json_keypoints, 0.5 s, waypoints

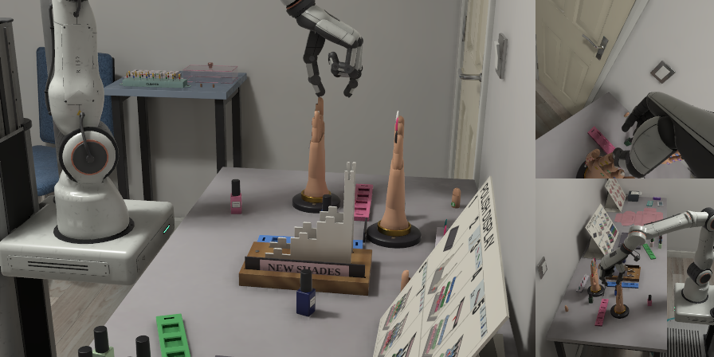R 546 254 264, -2 1 -100, 97 22 -2, 22, tips 21 37 175, 22 99 178, 9 62 105, -14 57 94, -30 55 84. Base. Camera 694 -1384 627, -17 93 -33, 98 18 -1
{"arm": {"points": [548.8, 252.5, 384.2, 525.8, 249.6, 264.5, 567.1, 259.0, 263.9], "thumb": [20.6, 36.8, 175.2], "index": [21.6, 99.3, 178.1], "middle": [8.9, 61.7, 105.3], "ring": [-14.3, 56.9, 93.9], "little": [-30.2, 55.1, 84.5]}, "base": [0.0, 0.0, 0.000]}

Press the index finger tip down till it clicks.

{"arm": {"points": [565.5, 255.8, 390.7, 544.4, 245.6, 270.6, 590.3, 259.0, 271.0], "thumb": [21.6, 31.7, 178.1], "index": [21.6, 98.4, 178.0], "middle": [8.6, 62.4, 105.0], "ring": [-14.4, 57.1, 93.2], "little": [-29.8, 55.0, 84.5]}, "base": [0.0, -0.4, 0.000]}
